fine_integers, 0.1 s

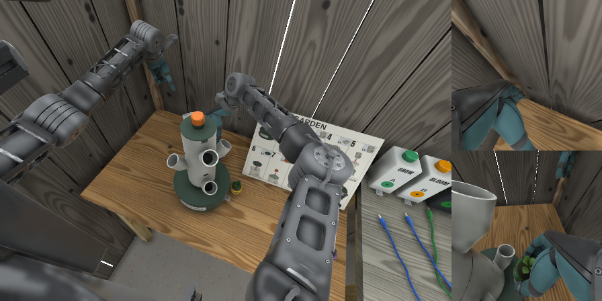R 568 -72 197, -54 -7 -84, 51 77 -39, 40, tips 15 17 124, 24 72 125, 6 73 125, -10 42 56. L 757 153 258, -11 -33 -94, -73 -62 30, 96, tips 16 17 120, 21 -109 123, 4 -112 123, -12 -112 119. Base. Camera 82 -192 779, 60 8 -79, 20 -98 5
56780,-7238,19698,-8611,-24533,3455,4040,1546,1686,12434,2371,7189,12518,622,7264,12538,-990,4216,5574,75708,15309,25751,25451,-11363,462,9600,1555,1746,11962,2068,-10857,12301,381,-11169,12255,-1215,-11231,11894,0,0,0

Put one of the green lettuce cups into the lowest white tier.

56868,-2282,21447,-9051,-23895,4566,2541,1622,3186,12183,2341,6567,12404,584,6476,12321,-986,4178,5644,75719,15327,25807,25446,-11363,469,9600,1593,1831,11962,2161,-11219,12075,388,-11230,12268,-1210,-11267,11886,18,-3,2
